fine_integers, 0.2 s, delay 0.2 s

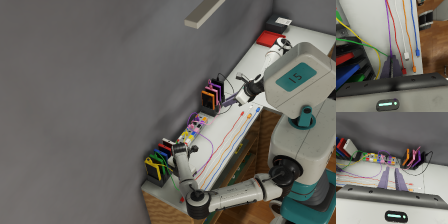R 440 -98 245, 65 0 -76, 0 -100 1, 20. L 471 269 15, 0 0 -100, -99 12 0, 6. Base. Camera -141 1035 1544, 44 -53 -72, -83 -55 -11
44009,-9803,24494,29433,24,10831,1987,47082,26882,1537,-20873,23456,-75,593,0,0,0

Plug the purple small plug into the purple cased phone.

44030,-9797,24499,29433,23,10829,1987,46790,26891,3639,-20939,23532,-52,0,-7,6,4
